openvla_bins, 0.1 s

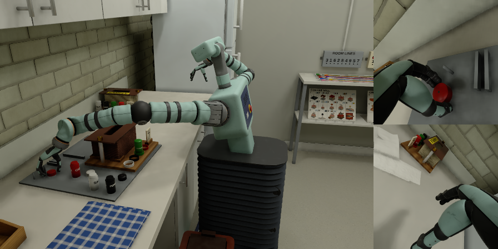R 79 -288 1877, 1 93 38, -95 -10 28, 81, tips 13 -10 103, 18 89 104, 3 90 105. L -549 188 1180, 1 92 38, 87 -20 45, 40, tips 13 -13 105, 21 -65 105, 5 -66 106. Base. Camera 640, -1 -93 -38

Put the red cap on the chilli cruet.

128 128 128 128 128 128 255 128 128 128 128 128 128 128 128 128 128 128 128 128 128 128 100 128 127 128 127 130 128 128 129 128 128 128 128
